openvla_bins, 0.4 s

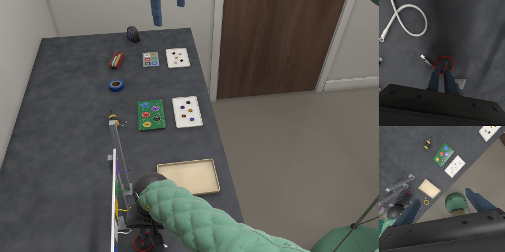R -52 -306 897, 0 70 72, 47 -63 62, 110. L -115 296 923, -15 70 70, -99 -7 -13, 13. Camera 908, 0 -70 -71

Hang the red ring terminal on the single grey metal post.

128 128 128 128 128 128 255 119 140 140 128 138 117 29
